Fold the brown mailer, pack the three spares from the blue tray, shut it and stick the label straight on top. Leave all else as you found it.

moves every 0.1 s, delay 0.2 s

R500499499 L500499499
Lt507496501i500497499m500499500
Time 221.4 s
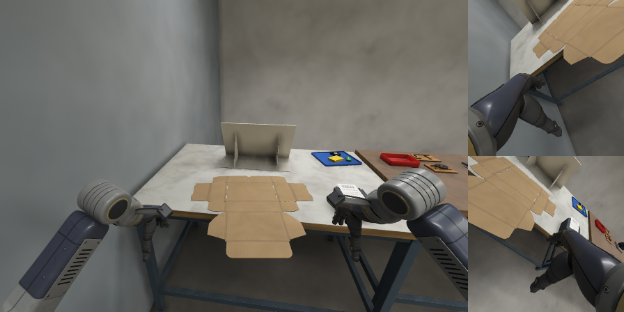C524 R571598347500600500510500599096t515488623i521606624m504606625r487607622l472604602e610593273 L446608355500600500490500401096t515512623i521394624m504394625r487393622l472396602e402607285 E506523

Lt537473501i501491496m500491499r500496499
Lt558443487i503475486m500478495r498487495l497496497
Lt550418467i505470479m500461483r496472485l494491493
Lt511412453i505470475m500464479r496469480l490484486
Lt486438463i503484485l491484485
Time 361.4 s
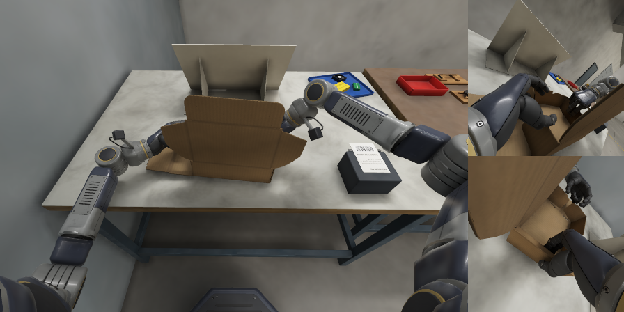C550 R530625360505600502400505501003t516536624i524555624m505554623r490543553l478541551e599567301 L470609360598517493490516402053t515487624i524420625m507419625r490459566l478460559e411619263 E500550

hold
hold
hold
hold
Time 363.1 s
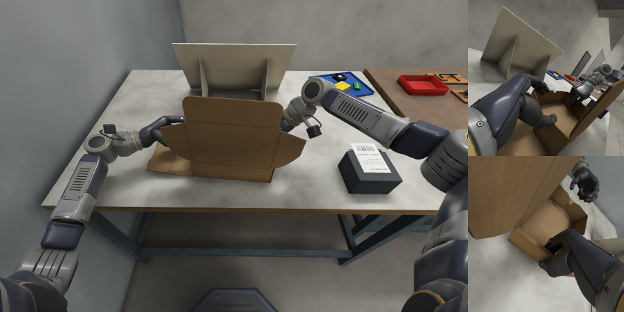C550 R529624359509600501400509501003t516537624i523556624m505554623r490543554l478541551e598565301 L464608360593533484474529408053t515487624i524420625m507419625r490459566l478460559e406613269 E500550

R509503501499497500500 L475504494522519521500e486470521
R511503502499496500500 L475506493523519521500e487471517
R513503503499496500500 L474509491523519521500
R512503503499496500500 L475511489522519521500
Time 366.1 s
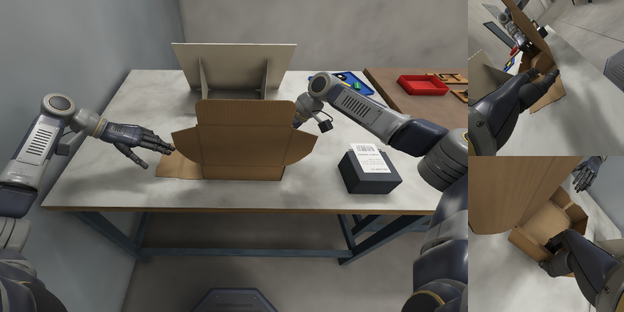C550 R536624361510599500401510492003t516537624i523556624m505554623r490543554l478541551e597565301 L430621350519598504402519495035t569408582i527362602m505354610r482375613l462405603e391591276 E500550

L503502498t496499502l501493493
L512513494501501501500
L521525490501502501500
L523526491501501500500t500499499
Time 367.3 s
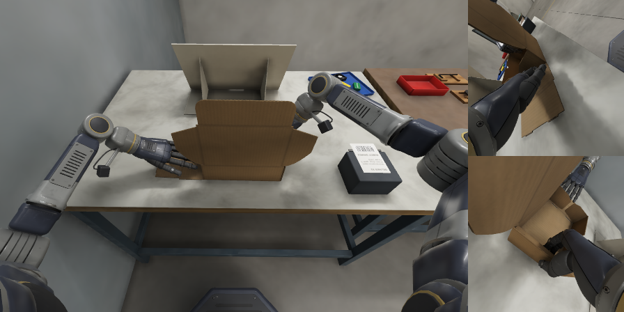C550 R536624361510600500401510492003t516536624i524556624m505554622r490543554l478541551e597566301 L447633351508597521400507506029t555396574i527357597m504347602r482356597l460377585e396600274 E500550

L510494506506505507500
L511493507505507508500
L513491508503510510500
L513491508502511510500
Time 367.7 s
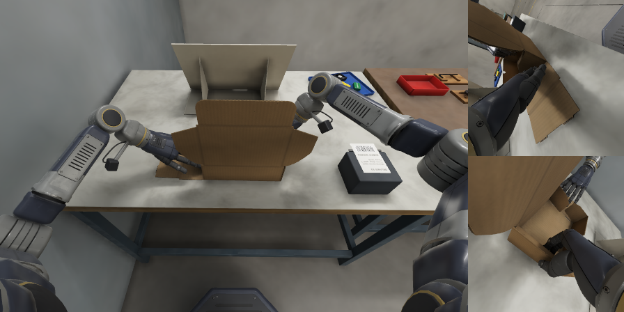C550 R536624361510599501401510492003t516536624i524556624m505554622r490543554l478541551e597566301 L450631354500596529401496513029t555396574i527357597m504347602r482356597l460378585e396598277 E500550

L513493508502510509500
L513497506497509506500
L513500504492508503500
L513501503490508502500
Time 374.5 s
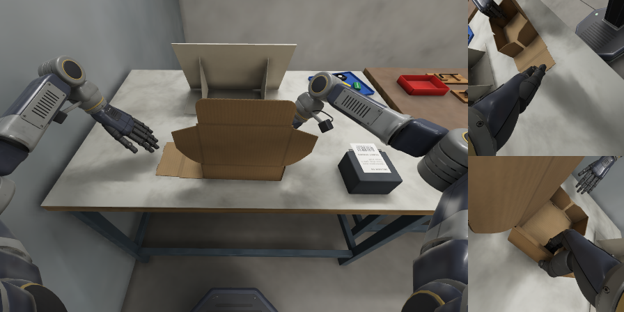C550 R536624361510600500401510492003t517536624i522555624m506553623r490543555l478541551e597565301 L409617359466594500406466502030t555396574i527356596m505346602r482355598l460377585e391571288 E500550

hold
hold
R501502499500502500500t501519493i498491496m501494497 L502502500501500501500
R501501498500503500500t500501500i499500500m501500500r500500501 L503504500501500502500
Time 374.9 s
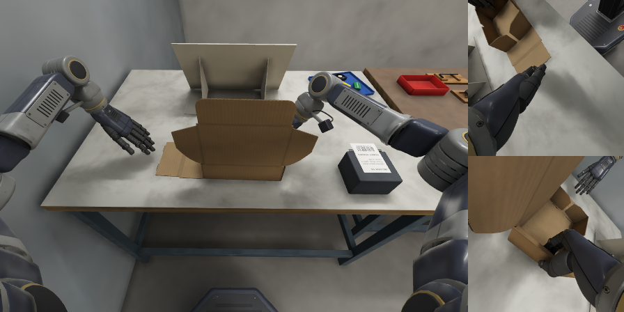C550 R536624361510600500401510492003t517536624i524555624m504553623r490543555l478541551e597565301 L406617359460592501409460503030t555396574i527356596m505346602r482355598l460377585e392569289 E500550

R501500498t500499500i500502500m500501500r500499500 L503504500500500503500
R501499498t500498500i500503500m499503500r500500499 L503504500500500503500
R500499499t500497499i500504500m499504500r500500499 L503504500500500502500
R498498499499499499500t500493499i500508500m500509500r500499502l500499501 L503504500500501502500
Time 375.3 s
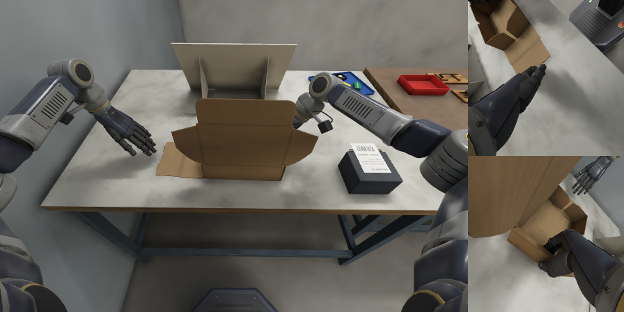C550 R536624360510599500401510495007t516534625i523557625m505555623r490543555l478541551e598565300 L407619360457590501410457502030t555396574i527356596m505346602r482355598l460377585e392570289 E500550

R497498499t499485500i500516501m501518502r500499504l501497503 L502504500500501502500
R497499499500499500500t499479500i500522501m501524502r500498507l501498505e497496502 L502504500500500502500
R498499500501499500500t499475500i500527500m501527501r500499505l501499503 L502504500500500502500
R498498500t499480500i500520500m501521500l501500502 L503504500501500502500
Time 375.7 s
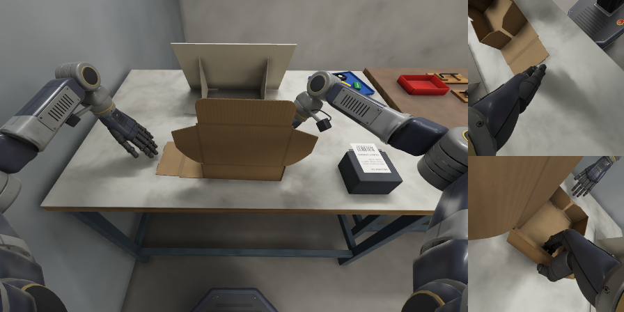C550 R536624360511599499401511494031t516523624i523569625m505569625r490542558l478539553e597565301 L408621360454589501411454503030t555396574i527356596m505346602r482355598l460377585e392570290 E500550

R497499499500498500500r500500502l501500502 L503504500501500503500
R497499499500498499500t500495500r500500502 L502503499
R498499500i500501500r500500502l500500502 L502501499500500501500
R498499500500499500500r500500502l500500502 L501500499
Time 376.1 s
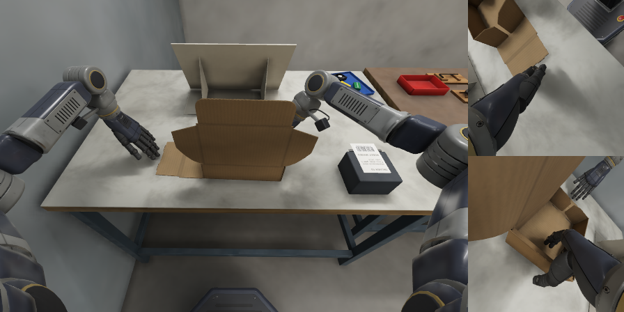C550 R534624361511599500401511491078t515500624i523593626m506593625r490541562l479539557e596564302 L409623360451587502413451503030t555396574i527356596m505346602r482355598l460377585e393571290 E500550

R498499499500498500500r500500502
R497499499
R498498499500499499500r500499501l500500501 Lm499501501
R498498499r500499501
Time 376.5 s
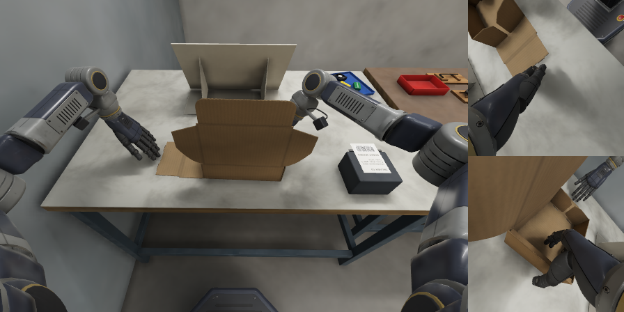C550 R533623361512599500401512489079t515499624i523593626m506594625r490541565l479539559e594564303 L409623360450587502413450503030t555396574i527356596m505346602r482355598l460377585e393571290 E500550

R498499500500499500500
R498499500501498500500
R498499499
R498500499500499499500
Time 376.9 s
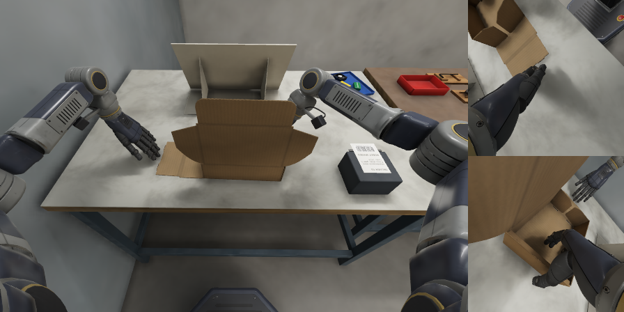C550 R532623361513599500402513488079t515499624i523593626m506594625r490540566l478539560e593563304 L409623360450587502413450503029t555396574i527356596m504347602r482355598l460377585e393571290 E500550

R499505499
R500510499
R500511499
R500511499
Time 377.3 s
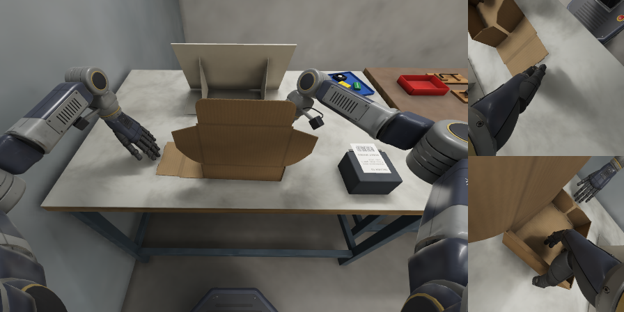C550 R532625361514599501402514486079t515499624i523593626m506594625r490540566l478539560e592564304 L409623360450587502413450503029t555396574i527356596m504347602r482355598l460377585e393571290 E500550

R500509499
R500507499
R501507499 Lm500499500
R501508499 L500500500
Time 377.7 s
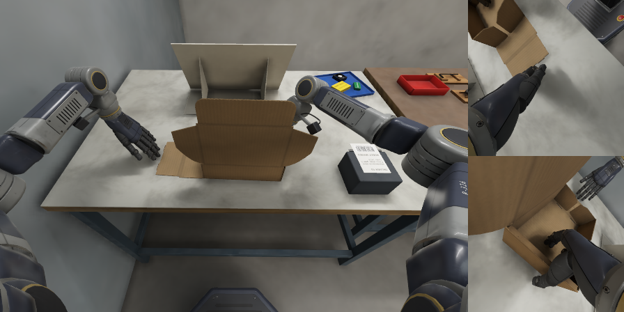C550 R531629361514599501402514486079t515499624i523593626m506593625r490540566l478539560e592566304 L409623360450587502413450503029t555396574i527356596m504347602r482355598l460377585e393571291 E500550

R501508499t500501500m500501501
R501508499i500501500
Lm500501501
Rt500501501m500502502
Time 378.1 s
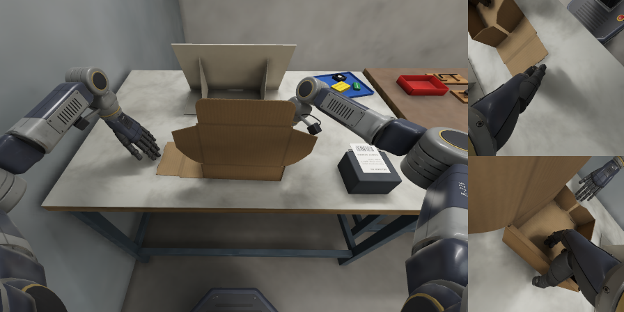C550 R531629362512599501402512486078t515499624i524593625m506593625r490540566l478539560e592567305 L409623361450587502413450503030t555396574i527356596m504346602r482355598l460377585e393571291 E500550

Ri500502500m500503502
Rt500502501 Lm500501500
Lm500500499
Rt500503500m499503501 L499500500
Ri500499500m500498501
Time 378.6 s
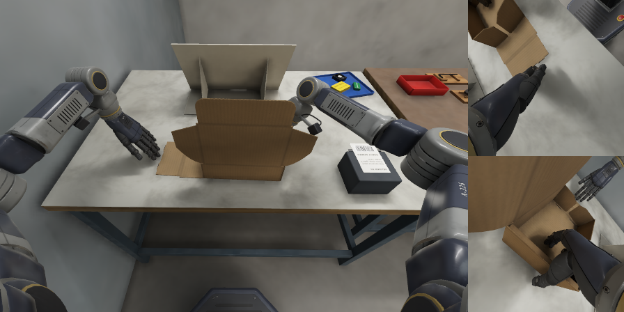C550 R531629362511599501402511486080t515499625i524594626m507593625r490540566l478539560e592568305 L409623361450587502413450503029t555396574i527356596m504347602r482355598l460377585e393571291 E500550

Rt500507500i500497500m500496500r500500498l501501498
Rt500506501m500496500r500500497 Lm500500501
Rt500503501l501500497
Rt500500501i500499501m500499501r500500497l500500497 L501500500
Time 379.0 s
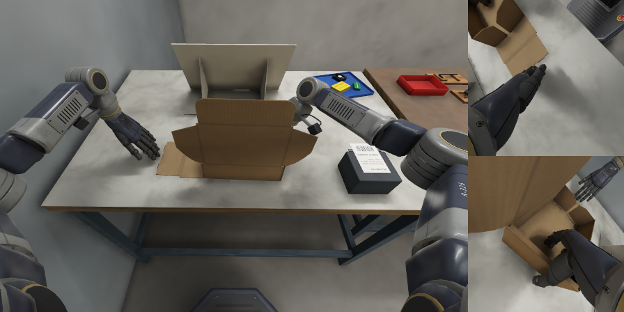C550 R531629362511599501402511486076t515502624i524593625m507592625r490540565l479539559e592568305 L408623361450587502413450503030t555396574i527356596m504346601r482355598l460377585e393571291 E500550

Rt500499500i500499500r500501498 L502500502500501500500
Rt500499500i500499500l500501499 L504501503
Rt500501500r500501500l500500501 L506500501
Rt500501500r500500501 L507500499m500500499
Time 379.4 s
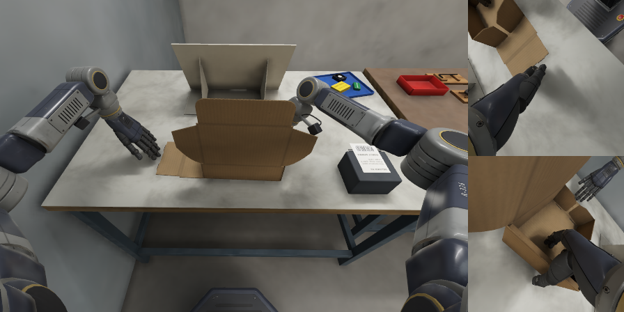C550 R531629362511599501402511487078t515499625i524594625m507591625r490541561l479540555e592568305 L409623362451587502413450504030t555396574i527356596m504346602r482355598l460377585e394571292 E500550

L507500499
Rt500501500r500500501 L506500500
Ri500500501r500500501l500500501 L505501500
Rt500500501m500501500 L504500500m500498498
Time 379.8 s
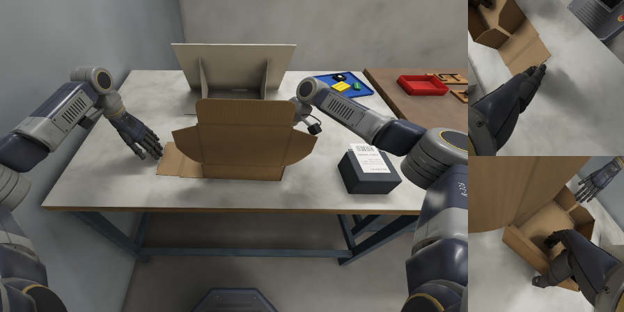C550 R531629362511599501402511487078t515499624i524594625m507591625r490541562l478539556e592568305 L412623362450587502413450503028t555396574i527356596m504349604r482355598l460377585e395572292 E500550

Ri500501500r500500501 L504499499
Rm500501500r500500501l501500501 L503497500m500497496
Rt500506501i500498500m500499501 L502496500m500495495
Rt500511501i500496501m499496501r500500499l501500499 L501496500m500494494
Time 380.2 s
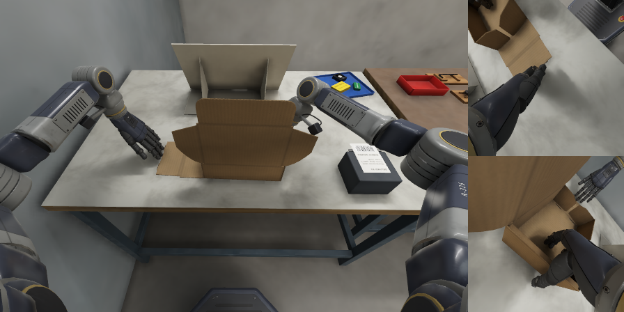C550 R531629362511599501402511487081t515496625i524594626m507591625r490541563l478539557e592568305 L412623362450587502413450503027t555396574i527356596m504352607r482355598l460377585e395572293 E500550

Rt500516501i500493501m499494501r500500497l500500498 L501495500500501499500m500493493
L500496500500501495500m500493492e499497500
Rt500507500i500495500m500496500r500500497l500500498 L499500500500500491500m500492491
Rt500501500i500497500m500499500r500500497l501501498 L498503499499500488500m500491489
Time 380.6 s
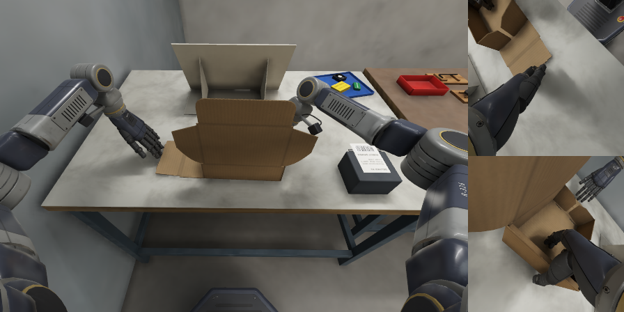C550 R531629362511599501402511487072t516504625i524594626m506590625r490541562l479539556e592568305 L412621362451587502413451504027t555396574i527356596m504351606r482355598l460377585e395571293 E500550

Rt499497500i500498500m500501500l501501498 L499505499499500485500m500490488
Rt499496500i500499500m500503500r499501498l500501498 L501506500499500483500
Rt499497500r499501500l500501500 L502507500499501483500m500489487
Rt500498500i500500501r500500502l500500501 L504507500500501483500m500489486
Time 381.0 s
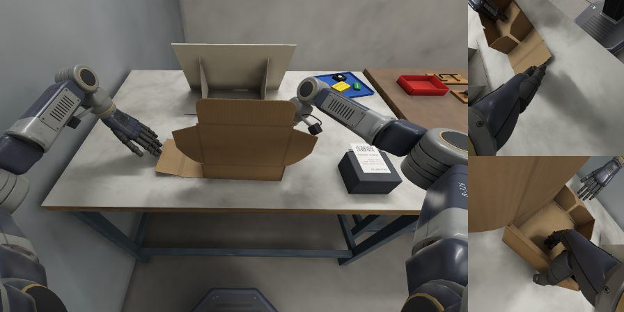C550 R532629362511599501402511487073t515502625i524593625m506587625r490541559l479540554e592568305 L411624362471596501404471503028t555396574i527356596m505350606r482355598l460377585e394574291 E500550

Rt500499500r500500503l500499502 L506507500500501483500m500489486
Ri500501500m500503500r500499503l500499502 L508507499499501484500m500492489
Rr500500503l500499502 L510508499499501486500m500491488
Rt499500500l501500502 L511507500499501487500m500495492
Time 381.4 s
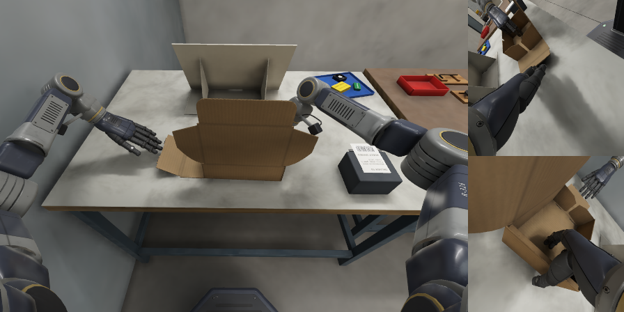C550 R532629362511599501402511487077t515499624i524593626m506590625r490541561l478540555e592568305 L412626362493600501400493504030t555396574i527356596m504346602r482355598l460377585e396577291 E500550

Rr500500502 L511505500499501489500m500495493
Rm500501501l501500501 L511504499499501491500m500496494
Rl500500501 L512503499500500491500m500497494
L515499499500500493500m500499498
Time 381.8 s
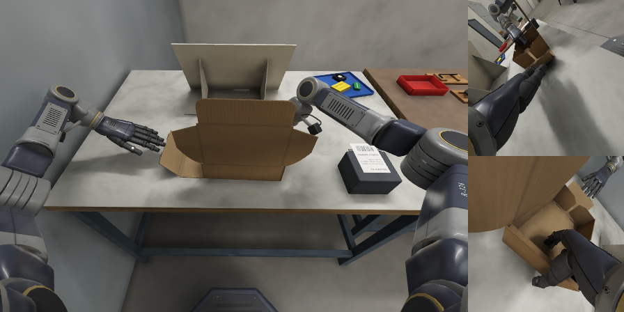C550 R531629362511599501402511487079t515498624i524593625m506591624r490541564l479540557e592568305 L416629362513599499401513504032t555396574i527356596m505341595r482355598l460377585e399580293 E500550

Rr500500501 L519492499500500497500m500501501e498503498
L523488499500500498500m500503504e497503497
L526487499499500496500m499504505e501505498
L528487499499500494500m499504505e503506499
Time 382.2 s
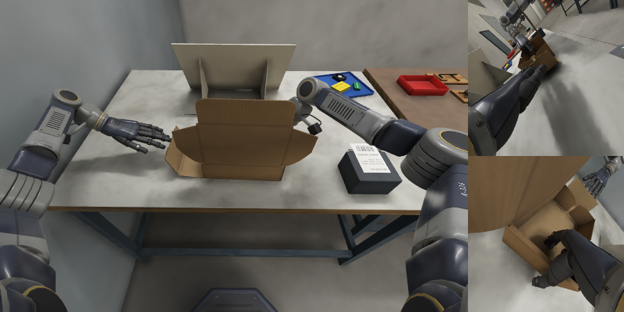C550 R531629362511599501402511487079t515498624i524593625m506590625r490541564l479540558e592568305 L423627361523597499403523504033t555396574i527356596m505339591r482355598l460377585e399582293 E500550

L527488499500500495500m499503504
Rl500500501 L526488499500500496500m499503504
L525489498500500496500m499503504
L520492499500500496500m499502503
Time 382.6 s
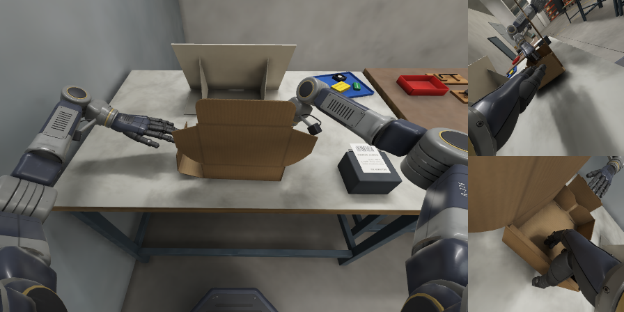C550 R531629362511599501402511487079t515498624i524593625m506590625r490541565l479540558e592568305 L435621361530595499405531504030t555396574i527356596m505345598r482355598l460377585e400585292 E500550

Lm499500500
Lm499500501
hold
Lm499500500
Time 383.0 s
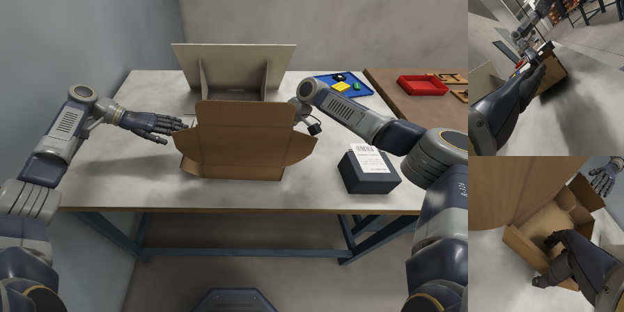C550 R531629362511599501402511487079t515498624i524593625m506590625r490541565l478540559e592568305 L441619361535594499406535504029t555396574i527356596m504347602r482355598l460377585e401587291 E500550

L501500499t504502501i499502503m500501501
Lt519519511i499510511m500507506r501509508l501502502
Lt522548530i498522520m501517514r503550523l503522516
Lt500575543i497531522m502533519r506592503l511563514
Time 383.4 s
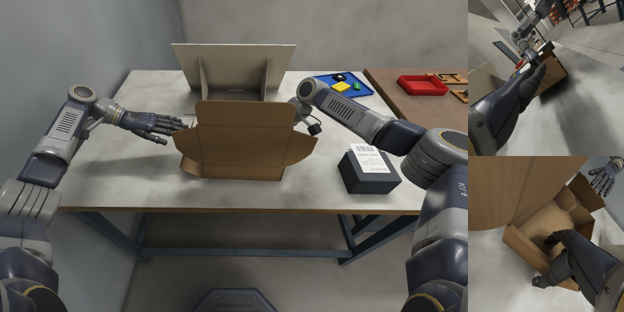C550 R531629362511599501402511487079t515498624i524593625m506590625r490541565l478540559e592568305 L441618361535594499406535504030t557397575i527357598m504348603r482355598l460377585e401588291 E500550

Lt457590540i498523515m502532516r507590464l517578484
Lt445572522i499516508m502529509r505553451l515558461
Lt458542505i500508504m501519504r502515467l511522464
Lt481520497m501514502l504501483
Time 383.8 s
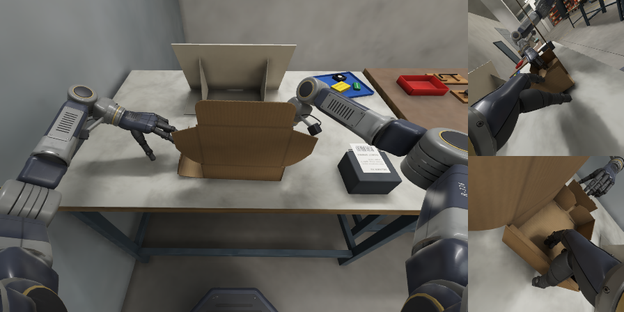C550 R531629362511599501402511487079t515498624i524593625m506590625r490541565l478540559e592568305 L441618361535594499406535504083t551482624i524388621m505381623r489455590l471453589e400588291 E500550

Lt489507498m501509501r500500494l502500494
Lt493503499r500499495l501500496
L500502500m501506501
Lm501505502
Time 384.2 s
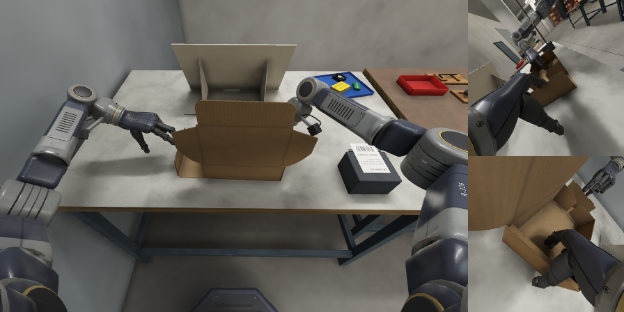C550 R531629362511599501402511487079t515498624i524593625m506590625r490541565l478540559e592568305 L441618361535593499407536504096t518512623i524394624m506394624r490460569l479461561e400588291 E500550

hold
Lm501504502
hold
L501499499m501504501
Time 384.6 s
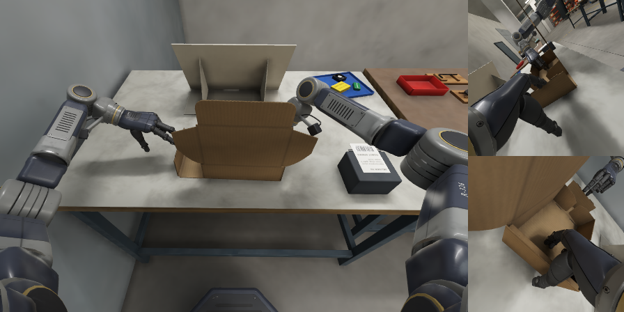C550 R531629362511599501402511487079t515498624i524593625m506590625r490541565l478540559e592568305 L441618361536593499407536504096t515512623i524394624m506395625r490460566l479461559e400587291 E500550

L500491500500500503500m501503501
L496485500500500504500
L487483501500500505500m500497500
L478486501500500505500m499496499e493481504
L470494501500500506500
